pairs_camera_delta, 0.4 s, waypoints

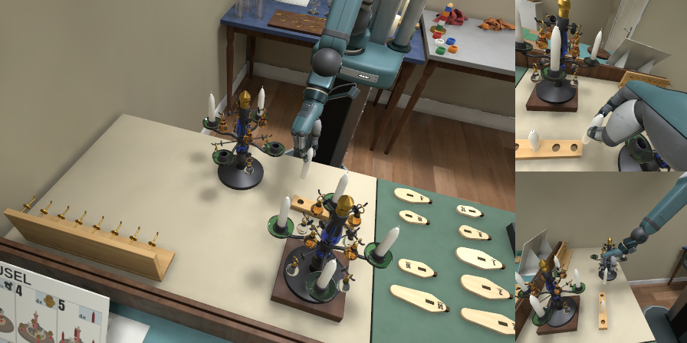R 134 -43 853, 15 85 51, -73 44 -52, 6, tips 15 31 124, 16 59 126, 7 45 63. Base. Camera 785, 8 -67 -73

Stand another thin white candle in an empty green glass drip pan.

position x=-48 y=-75 z=-29 rotation rx=+1.1 ry=+5.3 rz=+4.0 grip=-6 thumb thumb_x=+1 thumb_y=+11 thumb_z=-3 index index_x=+2 index_y=-10 index_z=-3 middle middle_x=+0 middle_y=+0 middle_z=+0 | base forward=+0 left=+0 turn_left=+0.0
